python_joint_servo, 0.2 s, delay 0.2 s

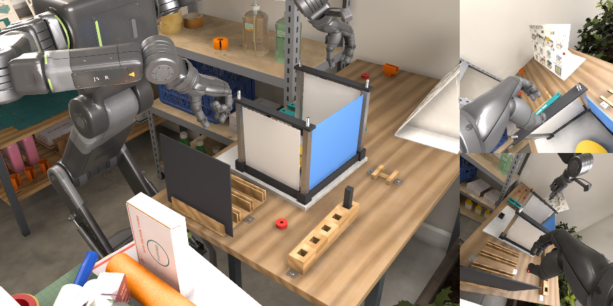R joints 104 42 -99 97 122 -51 -35, 470 -76 1087, 3 9 -100, 16 98 9, 23, tips 15 28 125, 24 66 126, 7 66 126, -10 40 66, -22 39 59. L joints 110 44 -110 86 70 -103 116, 537 367 1088, 1 3 -100, -18 -98 -3, 36, tips 15 -22 124, 24 -72 126, 7 -73 125, -10 -40 66, -21 -40 59. Torso joints 340. Base. Camera 1130 -757 1629, -56 62 -56, 76 65 -5
right.servo_j([1.818, 0.740, -1.735, 1.689, 2.126, -0.894, -0.619])
right.gripper.move(0.023)
right.move_thumb(0.015, 0.028, 0.125)
right.move_index(0.024, 0.066, 0.126)
right.move_middle(0.007, 0.066, 0.126)
right.move_ring(-0.010, 0.040, 0.066)
right.move_little(-0.022, 0.039, 0.059)
left.servo_j([1.927, 0.763, -1.912, 1.493, 1.219, -1.801, 2.019])
left.gripper.move(0.036)
left.move_thumb(0.015, -0.022, 0.124)
left.move_index(0.024, -0.072, 0.126)
left.move_middle(0.007, -0.073, 0.125)
left.move_ring(-0.010, -0.040, 0.066)
left.move_little(-0.021, -0.040, 0.059)
torso.move(0.340)
base.move(0.000, 0.000, 0.000)

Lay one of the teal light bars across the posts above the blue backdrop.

right.servo_j([1.816, 0.740, -1.735, 1.688, 2.125, -0.893, -0.620])
right.move_thumb(0.015, 0.027, 0.125)
right.move_index(0.024, 0.065, 0.126)
right.move_middle(0.006, 0.065, 0.126)
right.move_ring(-0.010, 0.041, 0.065)
right.move_little(-0.021, 0.039, 0.059)
left.servo_j([1.939, 0.859, -1.944, 1.524, 1.137, -1.565, 1.719])
left.gripper.move(0.035)
left.move_thumb(0.015, -0.021, 0.124)
left.move_index(0.024, -0.073, 0.126)
left.move_middle(0.006, -0.073, 0.125)
left.move_little(-0.022, -0.040, 0.058)
torso.move(0.341)
